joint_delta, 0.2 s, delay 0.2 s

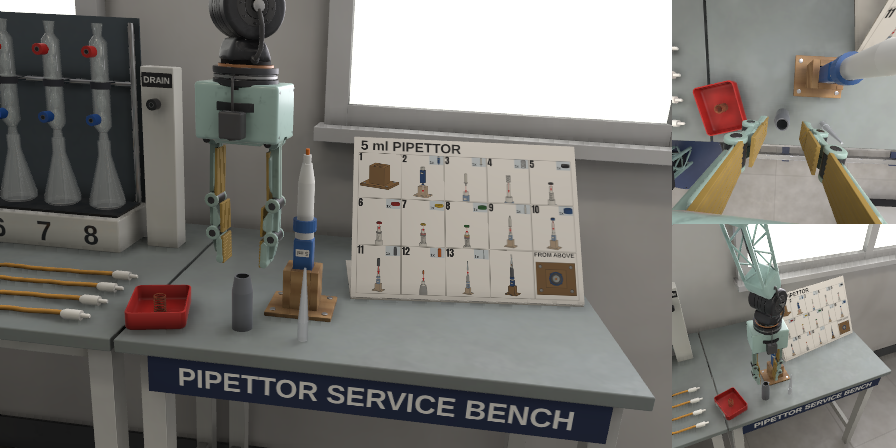R joints -33 43 115 0 21 128, 610 378 133, 0 0 -100, 100 -9 0, 54. Torso joints 145. Base. Camera 834 -448 430, -10 95 -29, 99 12 5

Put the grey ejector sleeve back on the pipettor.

R499535503501463500500 B500500500
